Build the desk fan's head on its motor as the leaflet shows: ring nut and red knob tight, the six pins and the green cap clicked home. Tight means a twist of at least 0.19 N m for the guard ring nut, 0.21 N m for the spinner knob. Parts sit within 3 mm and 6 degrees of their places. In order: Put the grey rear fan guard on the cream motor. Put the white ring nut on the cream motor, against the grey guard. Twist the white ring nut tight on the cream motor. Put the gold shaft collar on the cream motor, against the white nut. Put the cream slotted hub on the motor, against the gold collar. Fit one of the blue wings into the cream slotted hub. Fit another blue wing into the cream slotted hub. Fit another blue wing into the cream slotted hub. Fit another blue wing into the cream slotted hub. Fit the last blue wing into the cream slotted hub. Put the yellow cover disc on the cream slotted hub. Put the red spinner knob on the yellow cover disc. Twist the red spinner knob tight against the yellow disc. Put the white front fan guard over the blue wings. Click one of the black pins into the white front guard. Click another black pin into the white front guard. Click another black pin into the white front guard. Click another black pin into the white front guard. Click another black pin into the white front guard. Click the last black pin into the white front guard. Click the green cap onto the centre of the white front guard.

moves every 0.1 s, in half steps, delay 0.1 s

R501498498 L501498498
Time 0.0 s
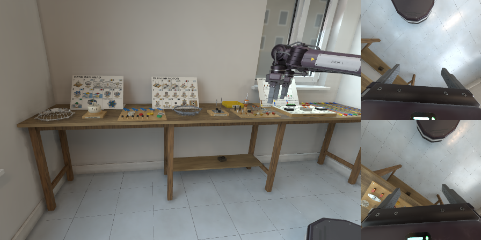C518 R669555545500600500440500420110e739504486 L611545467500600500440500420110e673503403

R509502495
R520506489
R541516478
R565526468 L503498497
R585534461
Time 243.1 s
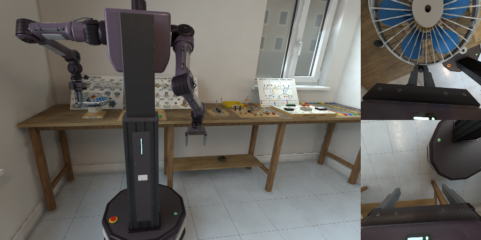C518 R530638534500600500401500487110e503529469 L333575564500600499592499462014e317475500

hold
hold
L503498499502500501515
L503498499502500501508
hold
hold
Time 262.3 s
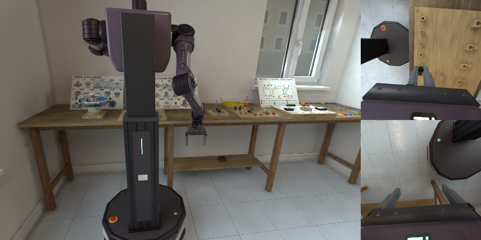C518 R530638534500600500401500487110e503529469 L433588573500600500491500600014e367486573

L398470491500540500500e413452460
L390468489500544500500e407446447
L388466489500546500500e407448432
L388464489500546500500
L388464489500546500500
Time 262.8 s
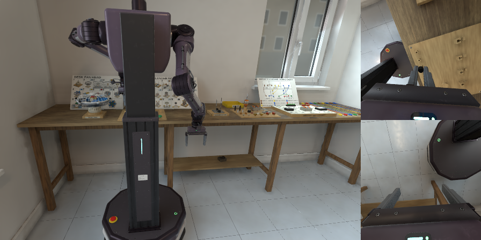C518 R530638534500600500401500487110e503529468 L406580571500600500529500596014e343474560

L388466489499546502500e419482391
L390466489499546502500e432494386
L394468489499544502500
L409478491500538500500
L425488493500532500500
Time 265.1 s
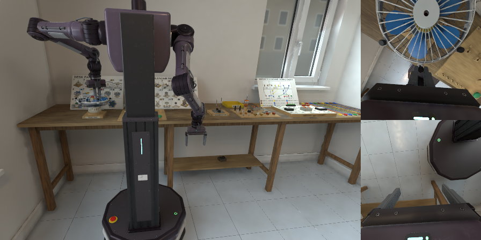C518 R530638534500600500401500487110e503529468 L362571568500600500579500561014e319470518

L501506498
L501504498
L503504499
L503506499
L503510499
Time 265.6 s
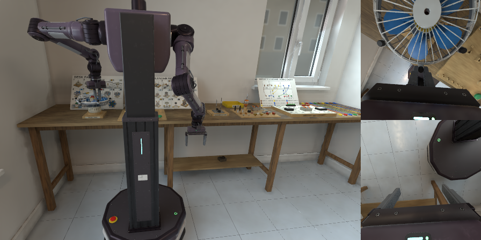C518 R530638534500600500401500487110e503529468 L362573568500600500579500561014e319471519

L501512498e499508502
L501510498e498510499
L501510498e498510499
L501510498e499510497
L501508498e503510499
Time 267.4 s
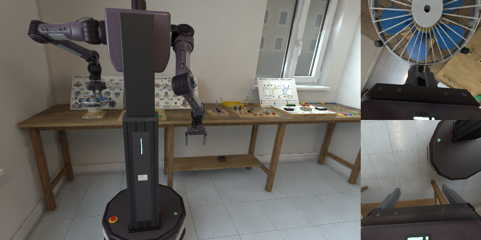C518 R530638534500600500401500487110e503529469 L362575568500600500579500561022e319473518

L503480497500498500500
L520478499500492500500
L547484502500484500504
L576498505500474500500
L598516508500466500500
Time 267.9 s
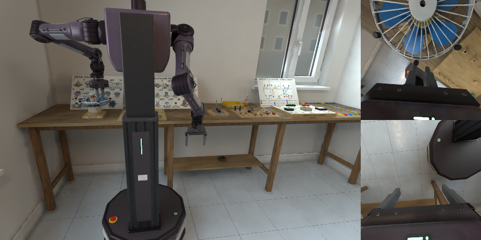C518 R530638534500600500401500487110e503529469 L369572568500600500573500568022e319473521

L613528510500460500500e550512616
L617534509500458500497
L618534507500458500500
L618534507500456500500
L615532508500456500500
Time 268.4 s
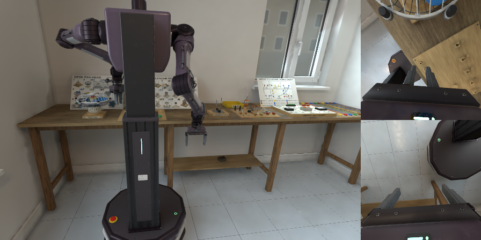C518 R530638534500600500401500487110e503529469 L400580571500600500543500590024e334478550

L615534508500458500500e596542576
L616534507501458498500
L615532508503458499500
L605530507502460501500
L590526507500466500500
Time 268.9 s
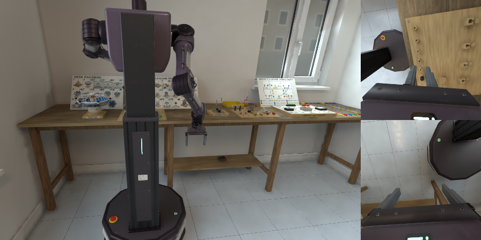C518 R530638534500600500401500487110e503529468 L434591574500600500501500600023e366494571

L568522504501476498500
L542520502501484498500
L522518500501492498500
L506512500
L501508498500500500500
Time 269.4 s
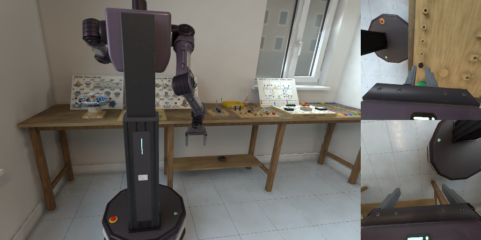C518 R530638534500600500401500487110e503529468 L445596575500600500487500599023e377499572

hold
hold
hold
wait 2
L494498498
hold
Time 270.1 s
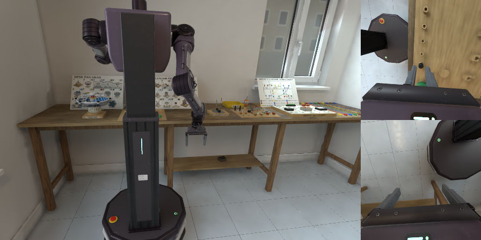C518 R530638534500600500401500487110e503529469 L445596575500600500487500599023e377500572

hold
hold
L499508497
L499516497
L499518497e506504500
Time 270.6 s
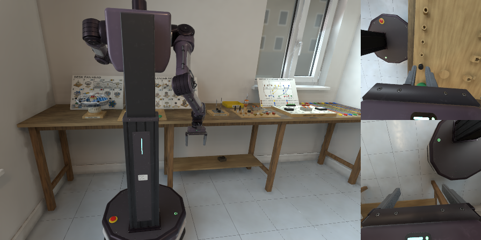C518 R530638534500600500401500487110e503529469 L445598574500600500487500599023e377500572

L498518499
L498512499
L499506497
L499502497
hold
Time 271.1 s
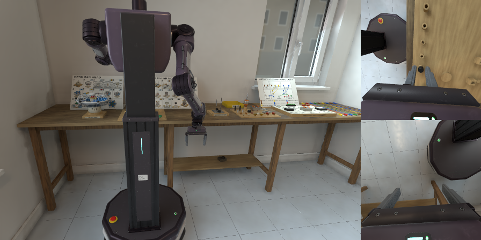C518 R530638534500600500401500487110e503529468 L445601575500600500487500599023e378501572

hold
L499500497500498500477
hold
hold
L498498499
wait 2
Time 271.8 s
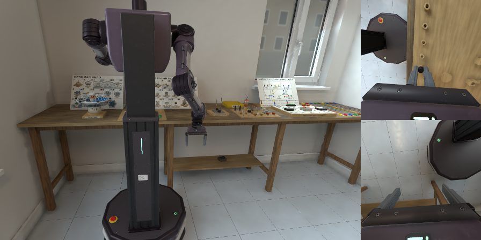C518 R530638534500600500401500487110e503529468 L445602574500600500486500599014e378501571

hold
hold
L499490497
L499480497
L498474499
L498470499
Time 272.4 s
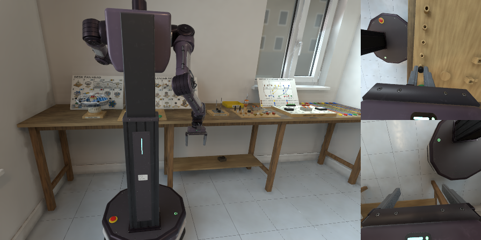C518 R530638534500600500401500487110e503529468 L445599574500600500486500599014e377501572

L498460499
L496452500502498501500e495464511
L476460505502490501500e483452510
L454472511500478500500e459460500
L426470522498464499500
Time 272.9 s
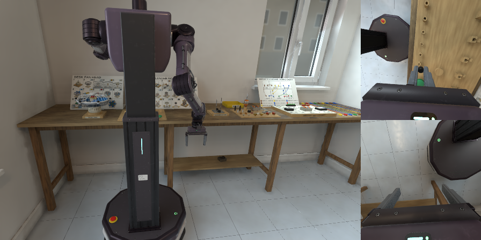C518 R530638534500600500401500487110e503529469 L440588576500600501478499598014e372491573

L406464529498454499500
L396460533500448500500e412456468
L392460531500446500500e416444463
L394458532500446500500
L393458534500444500500
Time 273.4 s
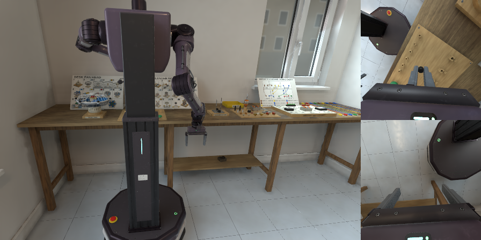C518 R530638534500600500401500487110e503529469 L415579584500600500439500579014e352482566

L393460534499446502500
L391460533499446502500
L391458533500446500500e450468447
L390460535500444500500e460458451
L390464535499444502500e471470460
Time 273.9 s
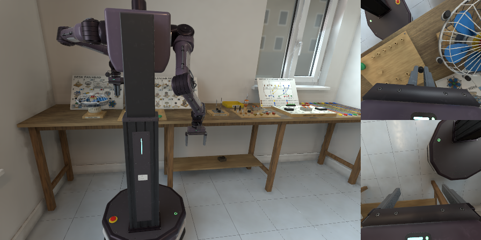C518 R530638534500600500401500487110e503529469 L385567594500600500407500538014e334475551

L390472535499444502500e476476464
L390480535502444501500e484476472
L388484536502442501500
L387488538500442500500
L389494534499442502500
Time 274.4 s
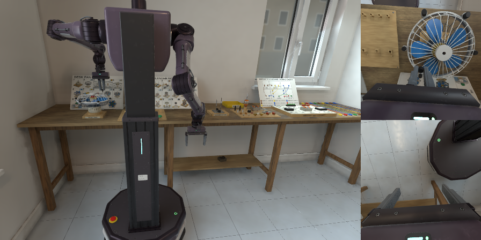C518 R530638534500600500401500487110e504528469 L354561605500600500401500484014e327468541

L393492534501446503500
L401492531501450503500
L426494523500460500500
L450502516500474500500
L475522507501486503500
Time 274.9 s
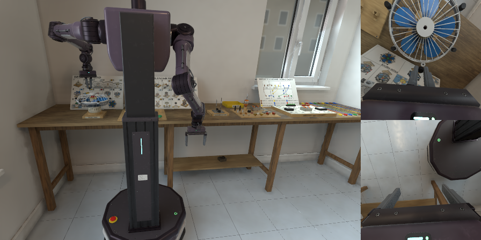C518 R530638534500600500401500487110e504528469 L328560613501600500418500442014e328470543

L493540501e508510512
L501542498
L503534499
L503524499
R501500498 L503512499
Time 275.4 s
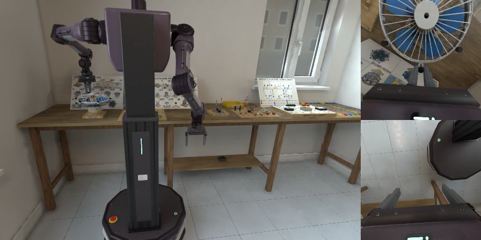C518 R530638534500600500401500487110e503529469 L326571614500600500421500439014e330473546

L503502499
hold
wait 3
L505498498
hold
L503496497
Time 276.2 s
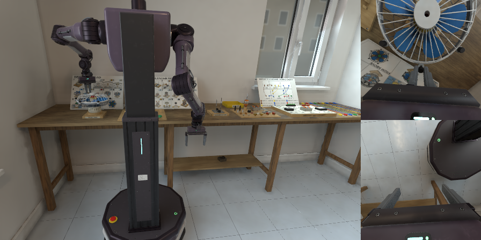C518 R530638534500600500401500487110e503529469 L326571614500600500421500439014e330474546

hold
hold
L503498499
L503502499
L501508498
L501508498
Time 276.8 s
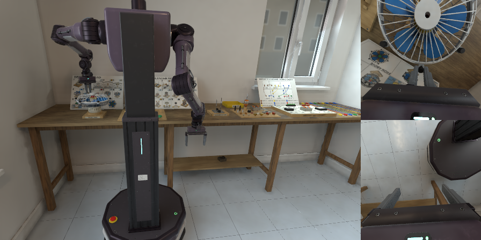C518 R530638534500600500401500487110e503529469 L327572614500600500421500439014e330474546

L502504496
L503502497
L503504497
L503508497
L503510497
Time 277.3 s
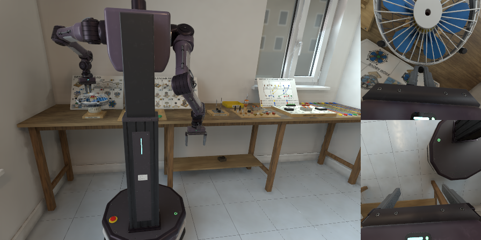C518 R530638534500600500401500487110e503529469 L326573614499600500421500439014e330475546

L503510497
L503512497
L503512497
hold
L503506497
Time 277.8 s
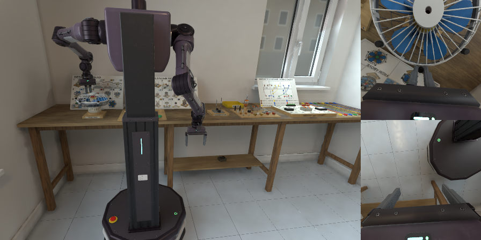C518 R530638534500600500401500487110e503529469 L326575614499600500421500439014e331476546

hold
L503502497
L503498497
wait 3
L503498497500500500514
L502498496500500500508
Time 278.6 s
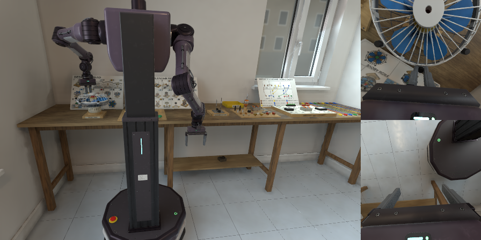C518 R530638534500600500401500487110e503529469 L326575614499600500421500439014e331476546

hold
hold
hold
hold
L503490499500500500528
L503474499
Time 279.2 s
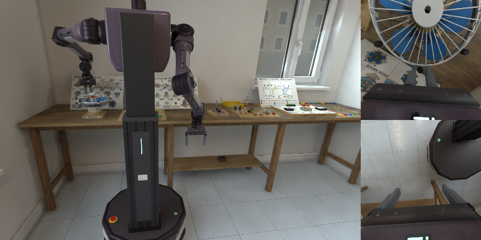C518 R530638534500600500401500487110e503529469 L326575614500600500421500439022e331475546

L510458497500502500500
L518446494500506500500
L533454492500514500500
L553478487500522500500
L577496480500532500500e498488495
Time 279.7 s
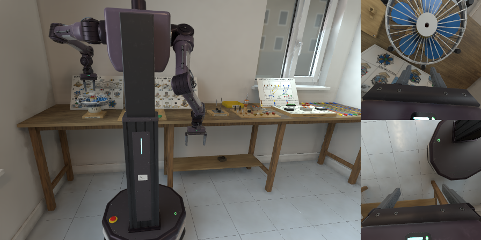C518 R530638534500600500401500487110e503529469 L333565612500600500415500448050e328471543

L601500475500542500500
L616502470500550500500
L622502470500552500500
L625504469500552500500
L625506469498552499500e527496539
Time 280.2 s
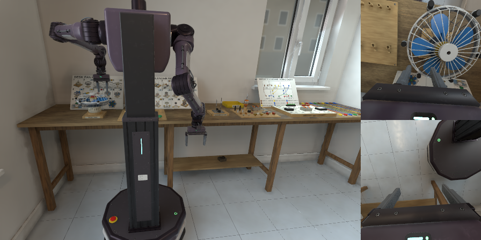C518 R530638534500600500401500487110e503529468 L361566606499600501401500486050e329470544

L622512470498552499500e533498546
L621520470500552500500e542504552
L619528469500552500500
L619532469501552498500
L618536471501550498500
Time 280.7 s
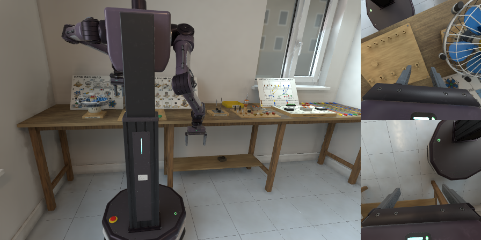C518 R530638534500600500401500487110e503528469 L394572597499600500406499535050e339471556

L618536471500550500500e577522560
L618536471500550500500e585522556
L616536470500550500500e592522551
L616536470500550500500e601526544
L616536470501550498500e602524535
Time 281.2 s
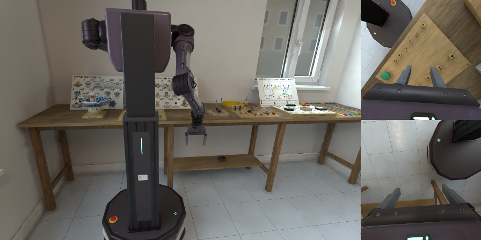C518 R530638534500600500401500487110e503529468 L426582589499600500433500575050e361478572

L616536470501550498500
L614536471500550500500
L606534472500546500500
L592528475501538498500
L569524481501530498500
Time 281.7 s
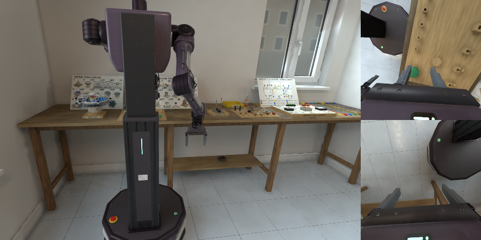C518 R530638534500600500401500487110e503529468 L457592582500600500473500596050e391485578

L544522488500520500500
L525518493500512500500
L509512495e507520494
L501506498e493520495
L498502499e494510498
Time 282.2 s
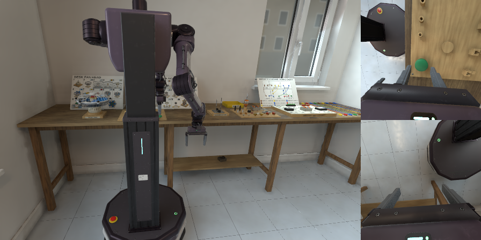C518 R530638534500600500401500487110e503529468 L466597580500600499487500599050e403491576

Le500500500
hold
hold
hold
hold
L494500498
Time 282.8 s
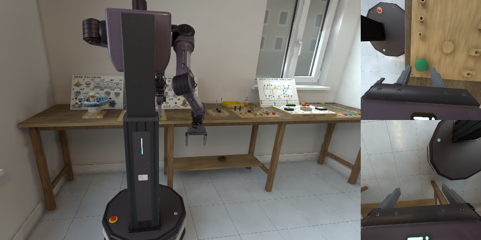C518 R530638534500600500401500487110e503529468 L466597580500600500487500599050e402492576

L494500498
hold
hold
L498508499
L496516498
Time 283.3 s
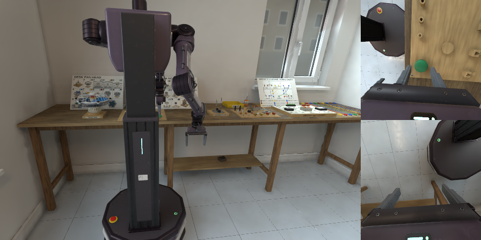C518 R530638534500600500401500487110e503529468 L466598580500600500487500599050e402492576

L497520497
L499520497
L501514498501500498500
L498508499e497514497
Le497512497
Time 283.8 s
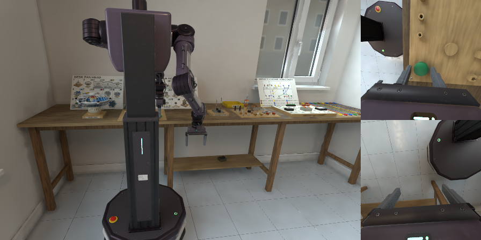C518 R530638534500600500401500487110e503529468 L466603580500600500487500599050e402495575

hold
hold
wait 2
L499498497500500500460
L499498497500500500460
L499498497500500500460
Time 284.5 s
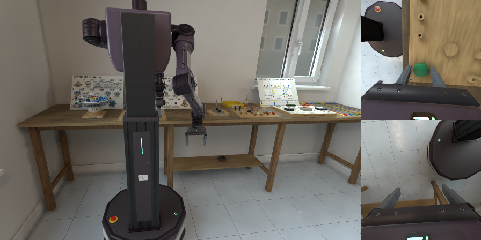C518 R530638534500600500401500487110e503529469 L465603580500600500487500599050e402496574

L498500499500500500460
L499500497500500500490
L499500497500500500490
L499500497500500500490
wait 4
L499490497
L499478497
